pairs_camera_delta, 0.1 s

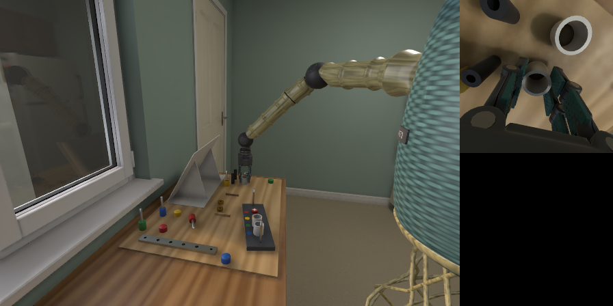R 86 148 1331, -1 96 28, 100 1 -1, 35. Base. Camera 563, 1 -96 -28

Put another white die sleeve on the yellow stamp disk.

position x=+0 y=-17 z=-15 grip=-35 | base forward=+0 left=+0 turn_left=+0.0
